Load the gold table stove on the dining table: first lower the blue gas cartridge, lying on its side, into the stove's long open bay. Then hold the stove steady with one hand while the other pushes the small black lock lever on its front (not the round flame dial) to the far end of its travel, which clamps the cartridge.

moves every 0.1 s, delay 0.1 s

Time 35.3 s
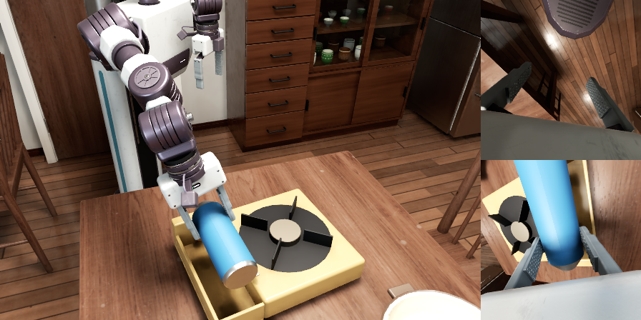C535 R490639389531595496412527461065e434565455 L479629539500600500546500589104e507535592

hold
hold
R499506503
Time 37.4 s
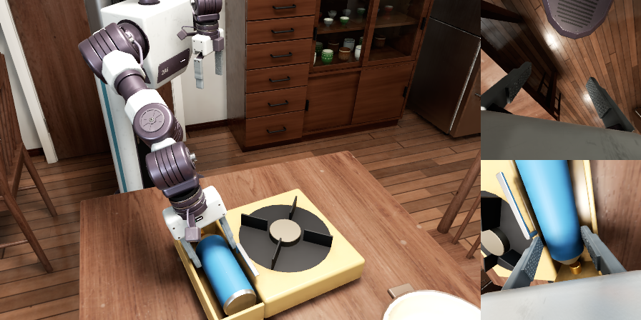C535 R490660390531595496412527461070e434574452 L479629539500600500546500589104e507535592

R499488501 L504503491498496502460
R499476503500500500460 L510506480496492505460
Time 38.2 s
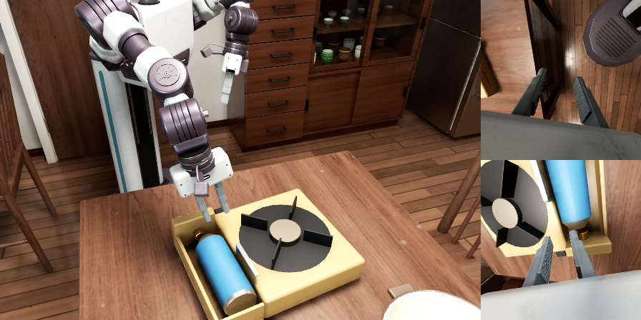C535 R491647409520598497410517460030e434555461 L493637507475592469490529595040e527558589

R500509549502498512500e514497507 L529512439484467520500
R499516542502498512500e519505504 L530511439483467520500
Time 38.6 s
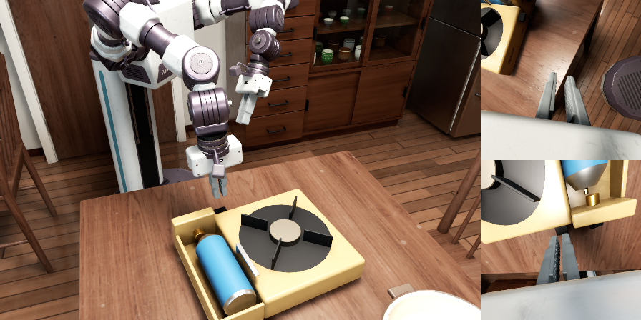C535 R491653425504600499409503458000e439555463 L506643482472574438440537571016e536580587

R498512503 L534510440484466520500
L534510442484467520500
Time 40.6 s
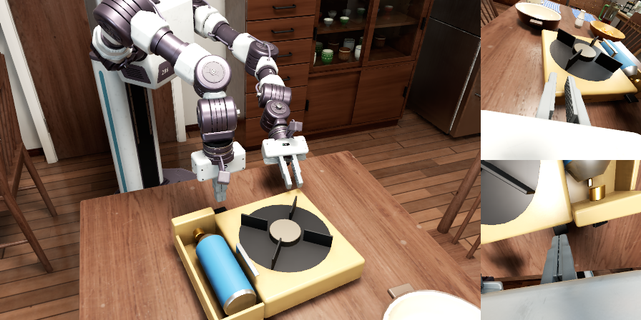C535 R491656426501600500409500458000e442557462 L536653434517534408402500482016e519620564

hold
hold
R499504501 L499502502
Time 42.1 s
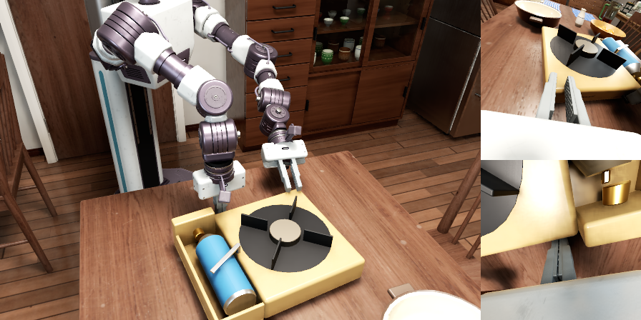C535 R490669426500600500409500458000e443566458 L536656435517533407402500482016e518622564

R500505501
R500503501
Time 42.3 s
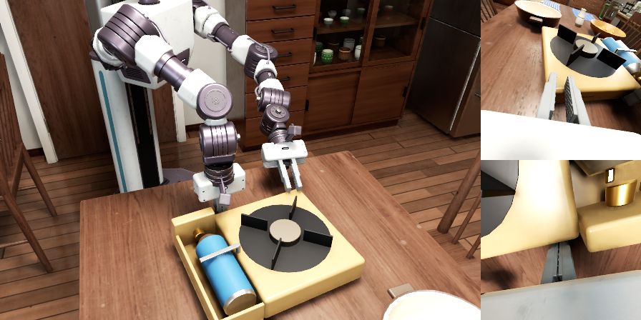C535 R490671426500600500409500458000e443567458 L536656435517533407402500482016e518622564

hold
hold
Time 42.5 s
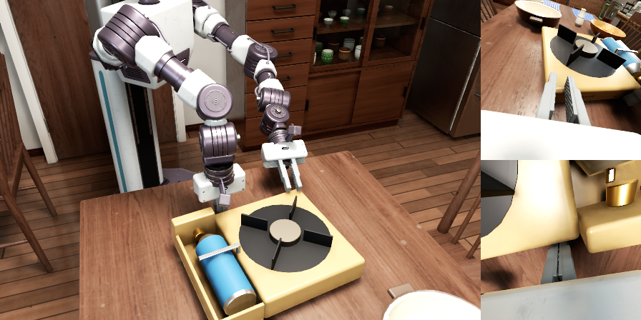C535 R490671426500600500409500458000e443567458 L536656435517533407402500482016e518622564

R499492502
R498479503500500500540 L500501502501500500540
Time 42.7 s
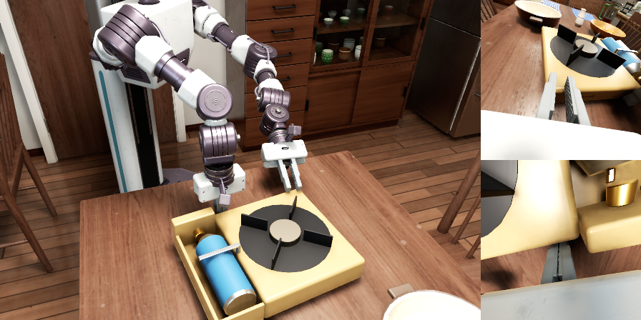C535 R490670426500600500409500458000e443566458 L536656435517533407402500482016e518622564

R497461506500500500540 L499491505501500500540
R495450512500500500540e489474509 L498478509501500500540
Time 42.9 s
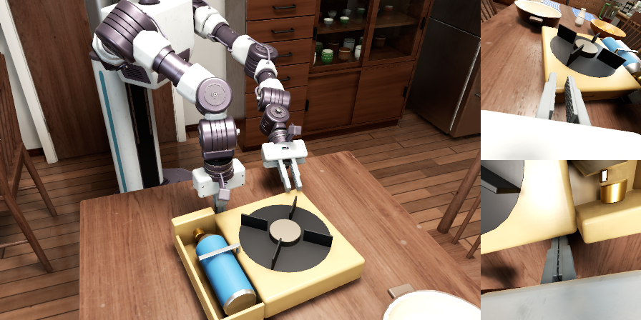C535 R490663427500600500409500458006e441562459 L536656435517534408402500482023e519621565

R492446519500500500540e482476506 L496462517500500500540
R489450523500500500540e480481504 L495455526500500500540
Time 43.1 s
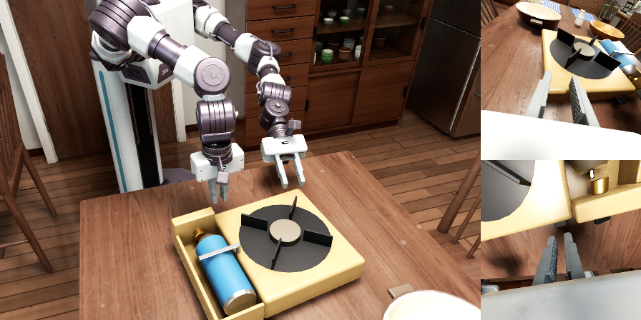C535 R489652430501600500409501458023e436556461 L535649438517534408402500482041e523618568

R489461521500500501540e485488502 L495462526500500500540
R492474515500500501540e491494501 L497474520500500500540
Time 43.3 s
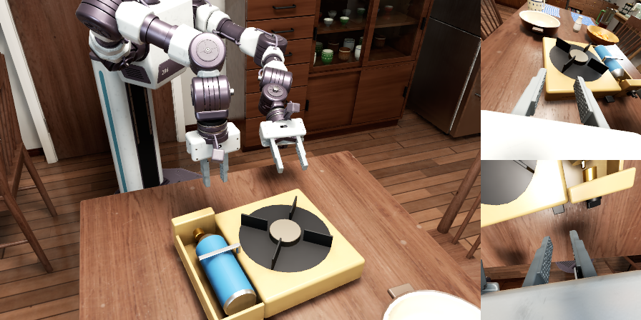C535 R487645433501600499409501458037e434554461 L534641442517534408402500482055e526615571

R496487508500500501540e498499500 L498487510500501500540
R498495504501500501540 L499495504500501500536
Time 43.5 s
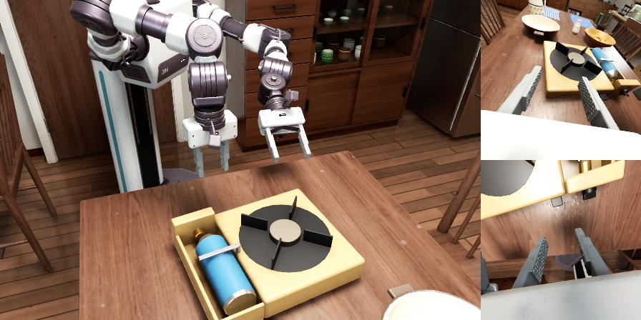C535 R486641436501600499409500458059e430552461 L534637446517534408402500482077e530612575

R499499502501500501540
R499499502500500500536
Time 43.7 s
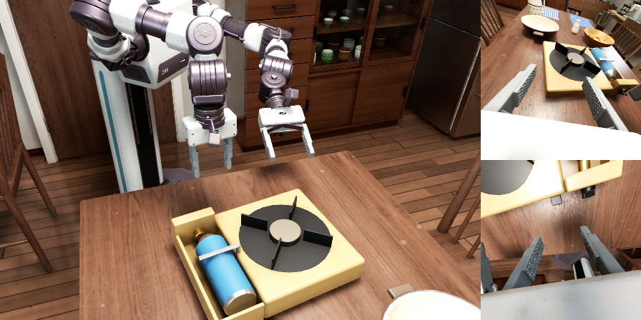C535 R486641436500600500409500458077e430552461 L534637446517534407402500482095e530612575

R499499502
hold
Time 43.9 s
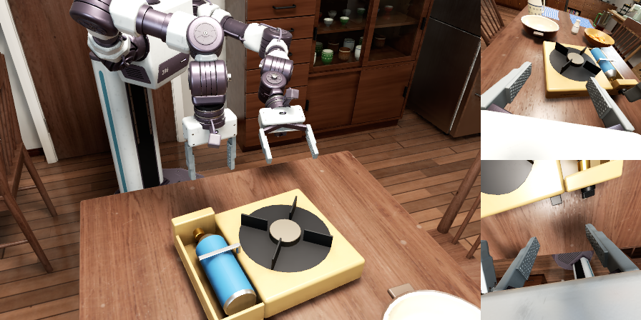C535 R486641436500600500409500458091e430552461 L534637446517534407402500482104e530612575

hold
hold
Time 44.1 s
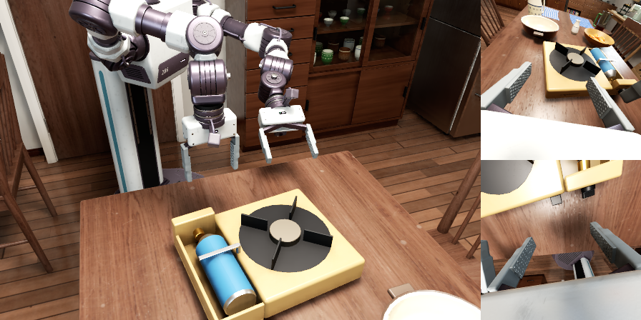C535 R486641436500600500409500458104e430552461 L534637446517534407402500482104e530612576

hold
hold
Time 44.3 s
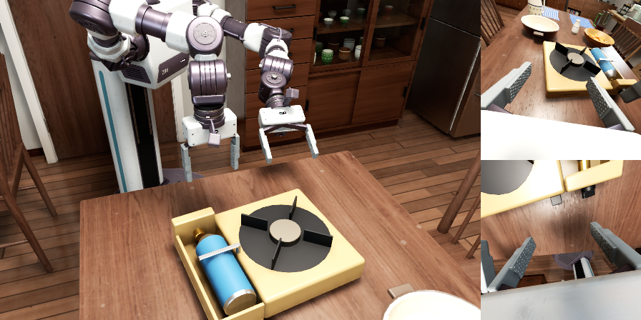C535 R486641436500600500409500458104e430552461 L534637446517534407402500482104e530612576

hold
hold
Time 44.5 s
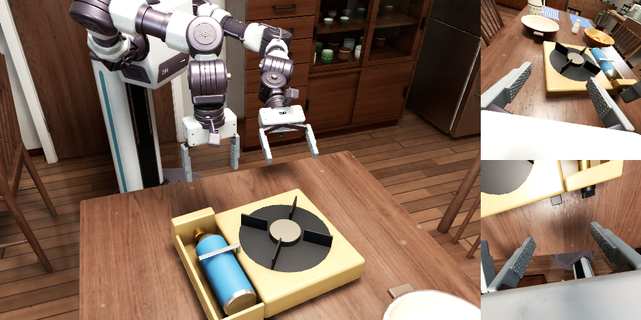C535 R486641436500600500409500458104e430552461 L534637446517534407402500482104e530612576

hold
hold
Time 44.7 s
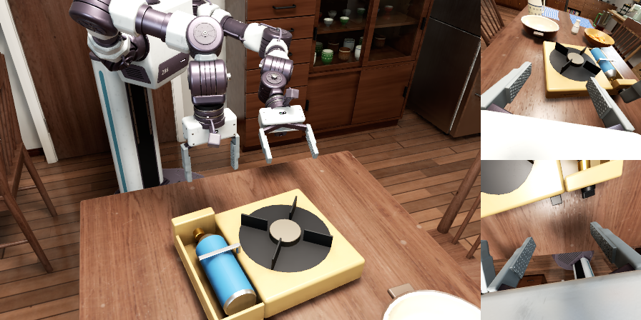C535 R486641436500600500409500458104e430552461 L534637446517534407402500482104e530612576

hold
hold
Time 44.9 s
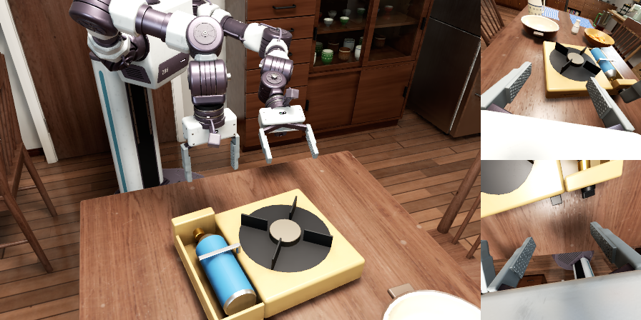C535 R486641436500600500409500458104e430552461 L534637446517534407402500482104e530612576

done
